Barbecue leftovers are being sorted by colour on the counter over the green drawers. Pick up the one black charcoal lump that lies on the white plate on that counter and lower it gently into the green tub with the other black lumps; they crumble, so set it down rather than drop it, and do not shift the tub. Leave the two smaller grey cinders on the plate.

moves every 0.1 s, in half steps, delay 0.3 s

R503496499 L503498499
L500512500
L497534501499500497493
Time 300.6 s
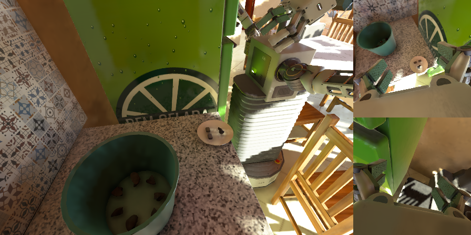C541 R553557657424562478470497595112e658597643 L559536378426566514506486599112e663575352

L492556502
L488566504498500496500e507534493
L487572505499500494495e534516507
L487582508498498492500
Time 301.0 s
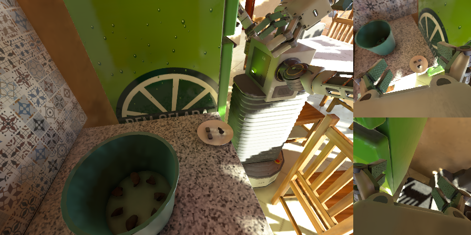C541 R553557657425562478470497595112e657596643 L558543379427567514506486599106e661581349

L485594511498498492495
R503498499 L481600514496498488500
L481600516496498485495
L480598522495498479500
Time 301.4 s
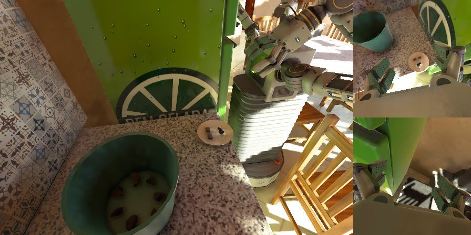C541 R553557657425562478470497595112e657596643 L555558381430570513505487599099e666583350

L480596525493496478496
L481596531493496475500
L483596532492496473496
L480596530492498473500e426516473
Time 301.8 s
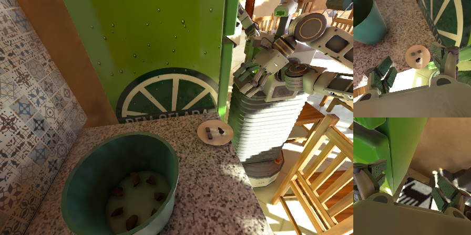C541 R553557657425562478470497595112e657596643 L550579385439579509502490600090e669583351

L479594524494498477500
L476594517495498479500
L476586510494498484500
L481566504496498488500
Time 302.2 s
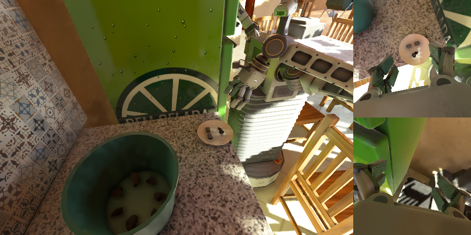C541 R553558657425562478470497595112e657596643 L545600391455589503498496600085e658583348

L487546501499498494497
L494522498499498497500
L500506500
hold
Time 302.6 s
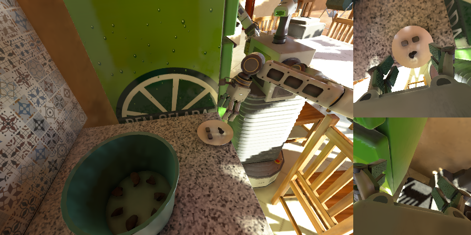C541 R553558657425562478470497595112e658597643 L540618393466594499496500600084e643592344

hold
hold
hold
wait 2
L505496496
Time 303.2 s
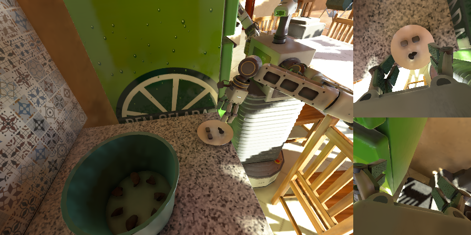C541 R553557657425562478470497595112e658596643 L539619394466594499496500600082e642593344

hold
L504496498
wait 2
L497516498500500500496
L488536496499500497489
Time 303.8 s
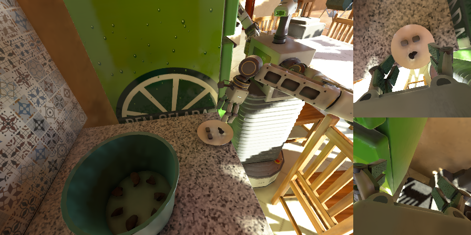C541 R553557657425562478470497595112e658596643 L540619393466594499496500600082e642593344

L481552496502498494500
L477560494502496494497
L479560495501498496500
R504496498 L482554498499498497500
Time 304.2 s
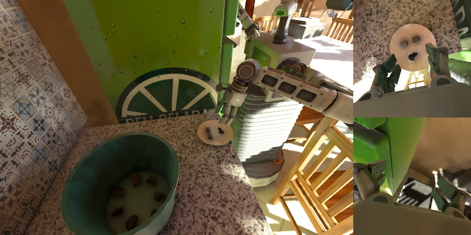C541 R553558657425562478470497595112e658596643 L537626393468595499495500600071e639596344

L489542498
L494532498
L498516499
L500504500
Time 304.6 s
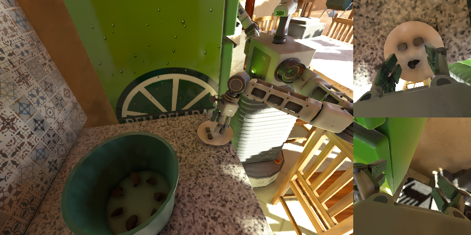C541 R553557657425562478470497595112e658596643 L533637393471596499494500600069e636601344

hold
L501498498500500500475
hold
hold
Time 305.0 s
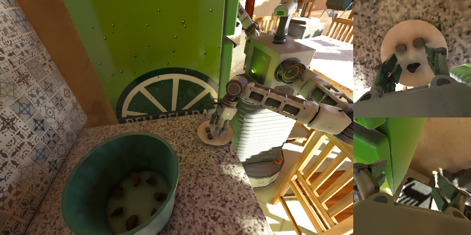C541 R553557657425562478470497595112e658596643 L532640393471596498494500600069e635602344

hold
hold
hold
hold
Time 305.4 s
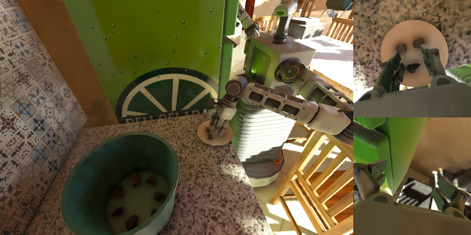C541 R553557657425562478470497595112e658596643 L532640393471596498494500600051e635602344

L503496499500500500504
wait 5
R503492499 L504494498
R503480499e500484500 L504482498e500482500
R504464498e500466500 L501464498e500464500
R504450498e500452500 L501448498e497454501
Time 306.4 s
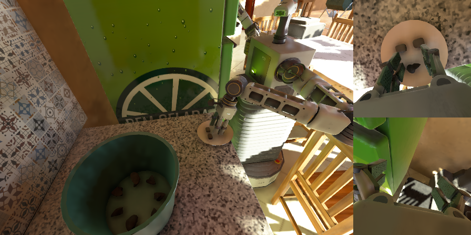C541 R553557657425562478470497595112e658596643 L532640393471596498494500600051e635603344

R504444498e494450501 L503444499e497458501
R503446499e493452503 L503448499e497462501
R501450498e497454501 L501452498e497462501
R501454498e500456500 L501456498e500458500
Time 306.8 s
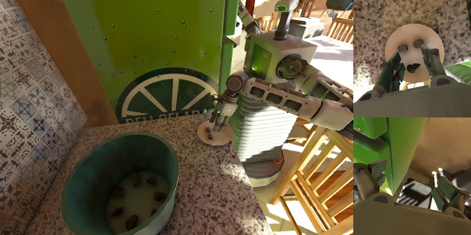C541 R553550657425562478470497595112e657588643 L532632393471596498494500600051e635594344

R504466498e509462497 L503468499e503456499
hold
hold
hold
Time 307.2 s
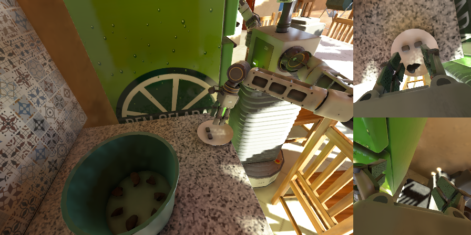C541 R553541657425562478470497595112e657581643 L532623393471596498494500600051e634587344

R501494498 L501494498
hold
L502492497
L497474491499500502500
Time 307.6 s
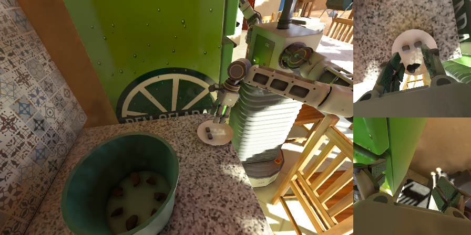C541 R553539657424562478470497595112e658578643 L532622393471596498494500600051e635584344

L490450483498498503500
L477426474495494507500
L464412463494492508500
L457410453494492508500
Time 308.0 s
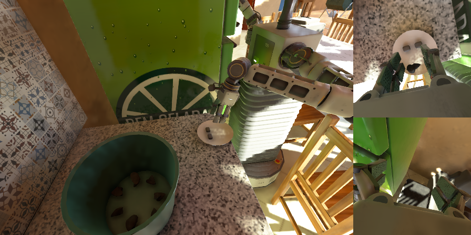C541 R553539657425562478470497595112e658578643 L532620392471596498494500600051e634584344

L450416446494492508500
L443424439493490510500
L437434432492490509500
L432444429490490510500
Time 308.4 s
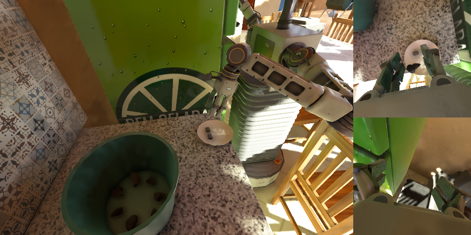C541 R553539657425562478470497595112e658578643 L525604385466594494489503599051e624592345

L429452427492492512500
L428456424492492512500
L428460424493490510500
L427464423492490509500
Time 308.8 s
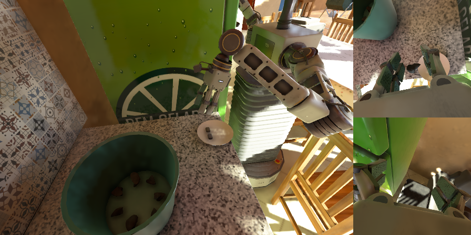C541 R553539657425562478470497595112e658578643 L510589370461591486482507598051e607595350

L424468421492492509500
L424472421492492512500
L426478420493492510500
L426484420493494510500
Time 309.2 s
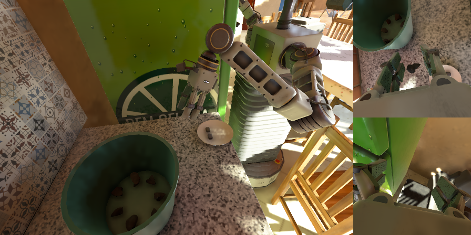C541 R553539657425562478470497595112e658578643 L496582357458589481476509597051e598593354

L425488422493494510500
L432492426493494507500
L439494434493494507500
L449496443
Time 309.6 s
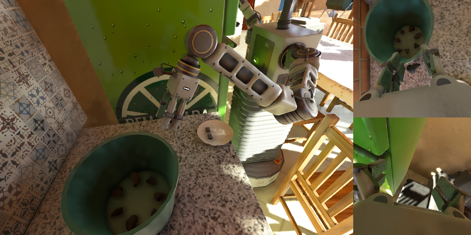C541 R553539657425562478470497595112e658578643 L479578341454586476471511595051e587588360

L460496453495496507500
L476496469
hold
L501498496
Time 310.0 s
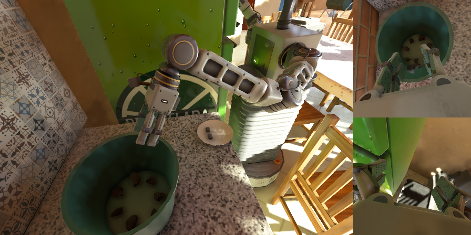C541 R553539657425562478470497595112e658578643 L466578327452583472468513594051e577580368

L502498497
hold
hold
L495522494
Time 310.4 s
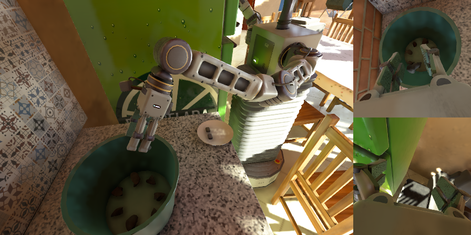C541 R553539657425562478470497595112e658578643 L462578323451582470466514593051e575577371

L485548487498500499500
L475576480499502497500
L469588478
L468596476498502499500
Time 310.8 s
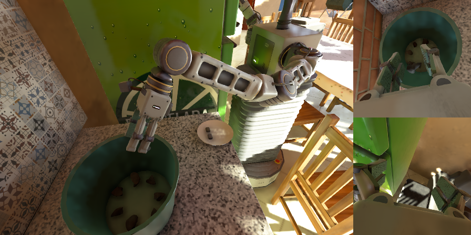C541 R553539657425562478470497595112e658578643 L462579323451582470466514593051e575577371

L471596478498502499500
L480592484
L486586488
L494582491
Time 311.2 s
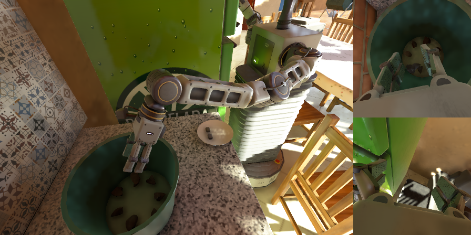C541 R553539656425562478470497595112e658578643 L455598319452583471468515594051e571579375

L497576493
L499570497
L501564498
L503556499
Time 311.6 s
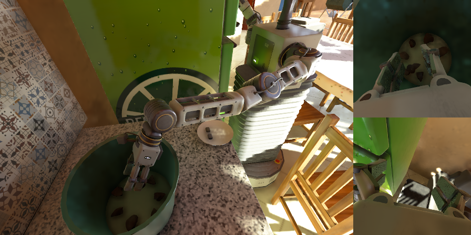C541 R553539657425562478470497595112e658578643 L451617316453583471468515594051e567582379

L504544501
L506532502
L507524500
L504510501
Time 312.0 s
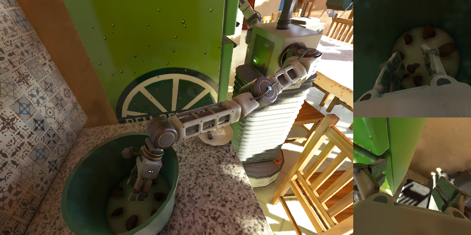C541 R553539657425562478470497595112e658578643 L450631315453583471468515594051e566587381

hold
hold
hold
hold
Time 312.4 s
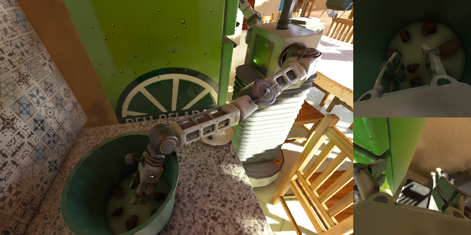C541 R553539656425562478470497595112e658578643 L450637315452583470468515594051e566589382

hold
L507500500
L506504502
L506504502
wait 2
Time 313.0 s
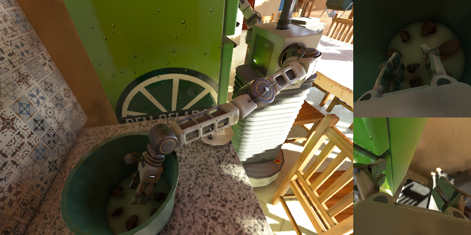C541 R553539657425562478470497595112e658578643 L450637315452583470468515594051e565588382

hold
L507504500500500500513
hold
hold
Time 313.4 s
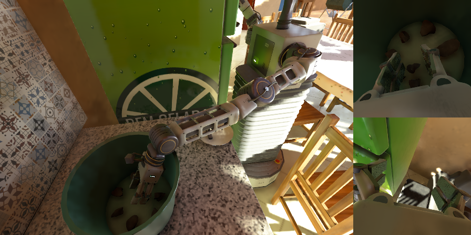C541 R553539657425562478470497595112e658578643 L450638315452583470468515594051e565588382

hold
L506490499
L507468500
L506438502500502500504
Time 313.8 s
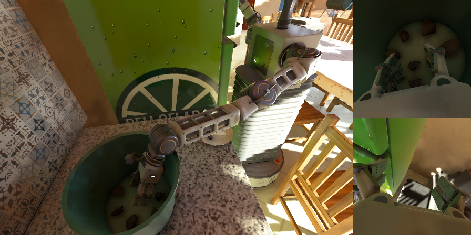C541 R553539657425562478470497595112e658578643 L450638315452583470468515594064e566590381

L511418502
L513404506500500500510
L514400507
L518398510500500500509
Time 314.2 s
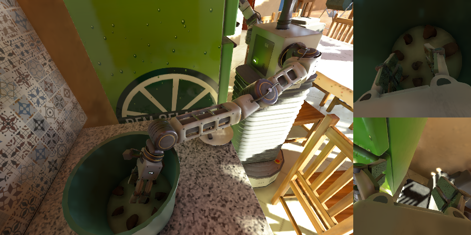C541 R553539656425562478470497595112e658578643 L450627315452583471469515594068e567587379

L523398513e506476492
Re496498502 L527400517500500500510e507484490
L532404520
L537402521500500500511
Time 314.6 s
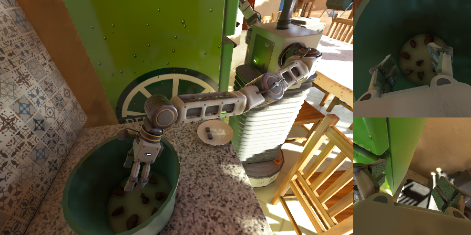C541 R553539657425562478470497595112e658578643 L453606317452583470469516594083e569581376

L540408520
L539406522501500498511
L536414522
L529426518502500501506
